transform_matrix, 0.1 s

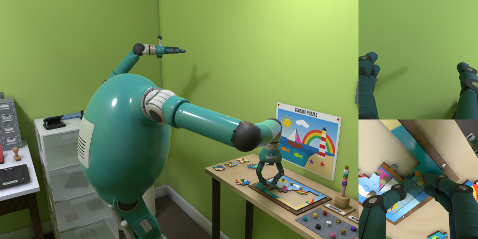R 426 -402 38, 0 0 -100, -75 66 0, 19, tips 0 -19 146, 12 17 146, -12 17 147. L 451 348 533, 96 -27 -7, -27 -96 2, 126, tips 0 75 145, 12 -74 147, -12 -74 147. Base. Camera -451 -1201 650, 48 83 -28, 86 -50 -3
right matrix: -0.658 -0.753 -0.005 0.426 -0.753 0.658 0.000 -0.402 0.003 0.004 -1.000 0.038; gripper: 0.019; thumb: 0.000 -0.019 0.146; index: 0.012 0.017 0.146; middle: -0.012 0.017 0.147
left matrix: 0.073 -0.266 0.961 0.451 0.004 -0.964 -0.267 0.348 0.997 0.023 -0.069 0.533; gripper: 0.126; thumb: 0.000 0.075 0.145; index: 0.012 -0.074 0.147; middle: -0.012 -0.074 0.147
base: 0.000 0.000 0.000

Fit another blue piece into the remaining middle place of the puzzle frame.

right matrix: -0.658 -0.753 -0.006 0.422 -0.753 0.658 0.000 -0.396 0.004 0.005 -1.000 0.051; gripper: 0.021; thumb: 0.000 -0.020 0.146; index: 0.012 0.018 0.146; middle: -0.012 0.018 0.147
left matrix: 0.072 -0.266 0.961 0.451 0.004 -0.964 -0.267 0.349 0.997 0.023 -0.069 0.534
